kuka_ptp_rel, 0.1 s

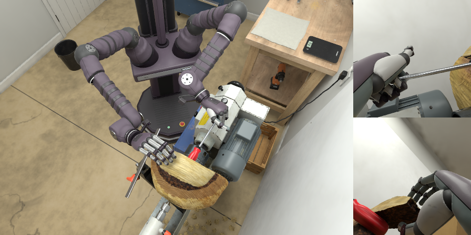R joints 29 47 44 84 -67 -44 9, 846 -133 1293, 79 58 -22, 14 18 97, 52, tips 15 8 140, 21 75 141, 4 76 141, -13 76 136, -28 79 121. L joints 6 39 37 105 -128 76 142, 761 84 1199, 68 4 -73, -53 -65 -54, 0, tips 59 -114 86, 22 -40 57, 5 -38 54, -12 -35 47, -28 -40 53. Torso joints 574. Camera 1102 -147 2053, -47 9 -88, 24 97 -3

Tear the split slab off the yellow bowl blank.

R: PTP_REL {A1 -0.46, A2 0.56, A3 -0.10, A4 -0.81, A5 -0.25, A6 0.22, A7 0.12}
R: GRIP(52.2)
L: PTP_REL {A1 0.01, A2 -0.01, A3 -0.01, A4 -0.06, A5 0.00, A6 -0.05, A7 -0.04}
